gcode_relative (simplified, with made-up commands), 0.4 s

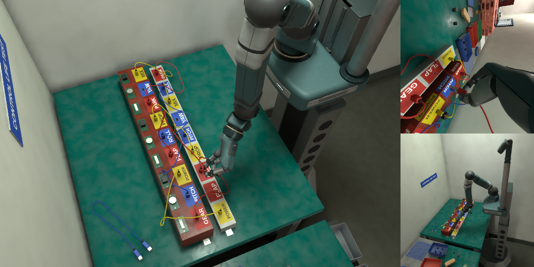R 449 214 163, 68 -21 -70, 21 97 -10, 2, tips 15 35 124, 16 60 126, 7 45 64. Base. Camera 689 729 1226, -21 -51 -83, -92 38 0

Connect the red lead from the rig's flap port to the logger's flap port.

G91 G1 X-9.4 Y23.0 Z-43.2 A-5.4 B-2.9 C8.8 S0.0
